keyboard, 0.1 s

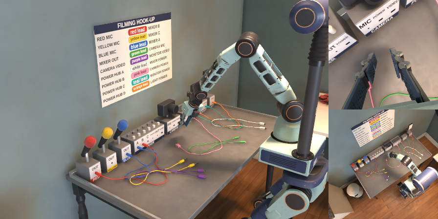R 90 800 1696, -27 85 44, 85 0 52, 34. Base. Camera 899, -1 39 92, 100 3 0

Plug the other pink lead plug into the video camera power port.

> a8 f7 s22 e2
